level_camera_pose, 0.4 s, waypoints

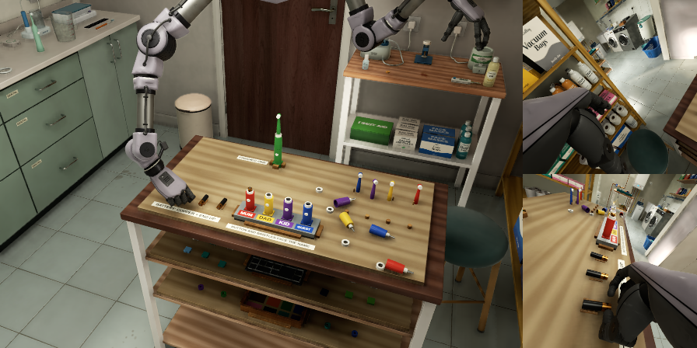R -261 924 1156, 8 97 25, 80 8 -59, 11, tips 16 28 108, 23 65 109, 5 43 74, -11 40 66, -27 38 59. L 647 492 1430, 0 100 0, -75 0 66, 96, tips 15 12 123, 26 -105 124, 5 -106 125, -16 -106 122, -40 -102 103. Base. Camera 953, 0 58 82, 100 0 0
R435731539508597525580508441011t500500500i500500500m500500500r500500500l500500500 L662623607500600500425500566096t500500500i500500500m500500500r500500500l500500500 B500500500

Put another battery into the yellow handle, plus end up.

R435735539508597525580508441004t500504500i500493500l500500499
